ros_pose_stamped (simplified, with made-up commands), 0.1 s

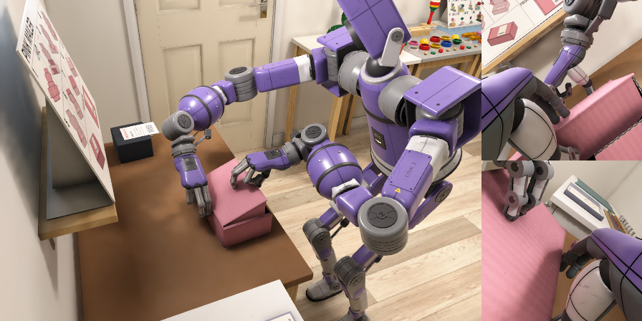R 610 -19 848, 1 21 -98, 6 98 21, 65, tips 16 7 124, 24 86 125, 6 86 126, -10 40 66. L 490 1 894, 47 -7 -88, -87 13 -48, 40, tips 15 -20 125, 24 -74 126, 7 -75 126, -10 -41 66. Base. Camera 830 690 1538, -35 -73 -59, -91 41 2
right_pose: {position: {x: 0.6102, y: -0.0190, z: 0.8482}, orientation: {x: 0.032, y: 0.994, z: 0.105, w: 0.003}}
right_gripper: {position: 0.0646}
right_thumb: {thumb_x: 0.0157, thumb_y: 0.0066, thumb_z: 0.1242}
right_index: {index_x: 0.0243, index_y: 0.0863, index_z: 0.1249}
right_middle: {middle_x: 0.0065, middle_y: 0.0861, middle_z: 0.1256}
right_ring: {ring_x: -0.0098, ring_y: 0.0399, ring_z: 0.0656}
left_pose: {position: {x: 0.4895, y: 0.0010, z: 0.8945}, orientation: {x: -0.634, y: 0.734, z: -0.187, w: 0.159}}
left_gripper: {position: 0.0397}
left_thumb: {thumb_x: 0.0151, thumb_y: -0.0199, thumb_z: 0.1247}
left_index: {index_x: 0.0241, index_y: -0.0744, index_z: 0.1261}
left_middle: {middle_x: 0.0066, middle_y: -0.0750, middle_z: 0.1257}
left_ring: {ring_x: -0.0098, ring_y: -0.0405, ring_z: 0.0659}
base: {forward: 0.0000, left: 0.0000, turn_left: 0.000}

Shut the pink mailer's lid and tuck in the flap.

right_pose: {position: {x: 0.6104, y: -0.0191, z: 0.8484}, orientation: {x: 0.032, y: 0.994, z: 0.105, w: 0.004}}
right_gripper: {position: 0.0644}
right_thumb: {thumb_x: 0.0155, thumb_y: 0.0066, thumb_z: 0.1243}
right_index: {index_x: 0.0245, index_y: 0.0868, index_z: 0.1255}
right_middle: {middle_x: 0.0064, middle_y: 0.0862, middle_z: 0.1257}
right_ring: {ring_x: -0.0098, ring_y: 0.0398, ring_z: 0.0657}
left_pose: {position: {x: 0.4852, y: 0.0006, z: 0.8916}, orientation: {x: -0.651, y: 0.732, z: -0.151, w: 0.131}}
left_gripper: {position: 0.0242}
left_thumb: {thumb_x: 0.0156, thumb_y: -0.0266, thumb_z: 0.1237}
left_index: {index_x: 0.0235, index_y: -0.0686, index_z: 0.1251}
left_middle: {middle_x: 0.0056, middle_y: -0.0680, middle_z: 0.1238}
left_ring: {ring_x: -0.0098, ring_y: -0.0399, ring_z: 0.0659}
